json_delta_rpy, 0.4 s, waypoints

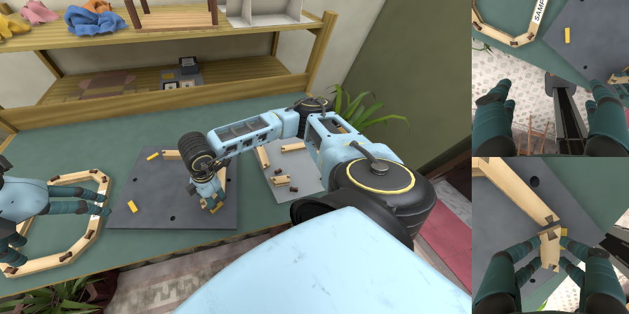R 342 -125 936, 0 0 -100, -99 -11 0, 24, tips 19 -20 130, 19 20 131, -19 20 131, -19 -21 130. L 384 147 1107, 0 0 -100, 0 -100 0, 112, tips 19 66 131, 19 -66 131, -19 -66 131, -19 66 131. Base. Head -39 52. Camera 112 -47 1430, 48 -39 -79, -62 -78 0

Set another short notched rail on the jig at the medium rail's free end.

{"right": {"position": {"x": -0.1, "y": -1.3, "z": -21.5}, "rotation": {"roll": -0.1, "pitch": 0.8, "yaw": 0.5}, "grip": 0.08, "thumb": {"thumb_x": 0.0, "thumb_y": 14.7, "thumb_z": -5.1}, "index": {"index_x": 0.0, "index_y": -23.5, "index_z": -9.8}, "middle": {"middle_x": 0.0, "middle_y": -22.7, "middle_z": -9.8}, "ring": {"ring_x": 0.0, "ring_y": 22.7, "ring_z": -9.2}}, "left": {"position": {"x": 0.1, "y": 0.0, "z": 0.0}, "rotation": {"roll": 0.0, "pitch": -0.1, "yaw": 0.0}}, "base": {"forward": 0.1, "left": 0.1, "turn_left": 0.0}}
